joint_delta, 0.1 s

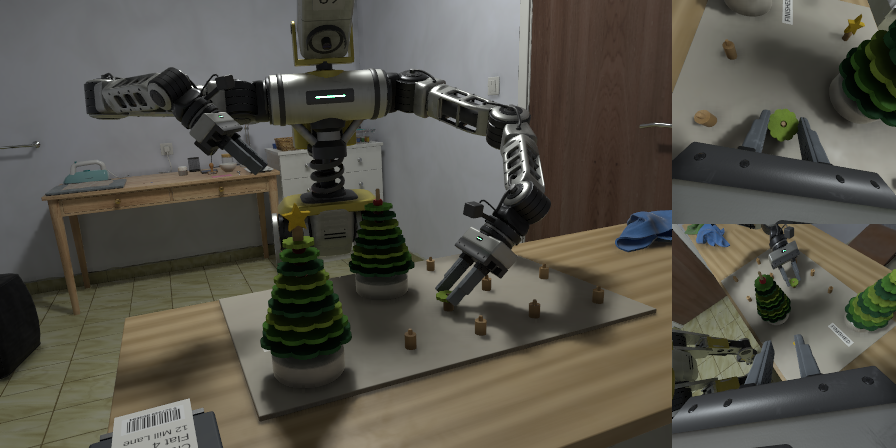R joints 109 76 -106 119 -56 54 -43, 403 -188 276, 19 68 -71, 97 -26 0, 29. L joints 69 33 -94 56 -46 55 -88, 548 126 40, 3 -71 -71, -100 -5 1, 39. Torso joints 423. Base. Camera 1312 -175 377, -96 13 -24, 15 99 -6

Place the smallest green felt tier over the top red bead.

L504503499506499500505498 B500500500
